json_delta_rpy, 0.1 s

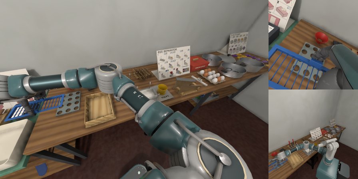R 621 208 254, 7 24 -97, 97 -26 1, 87, tips 15 -3 125, 24 98 126, 7 99 125, -10 42 56, -22 42 51. Base. Head -35 45. Camera 122 -47 624, 58 -40 -71, -57 -82 0

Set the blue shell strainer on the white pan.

{"arm": {"position": {"x": -1.0, "y": -2.4, "z": 22.8}, "grip": 0.75, "thumb": {"thumb_x": -0.4, "thumb_y": -1.1, "thumb_z": -0.1}, "middle": {"middle_x": -0.4, "middle_y": -1.2, "middle_z": 0.0}, "ring": {"ring_x": -0.9, "ring_y": 0.8, "ring_z": 0.2}}}
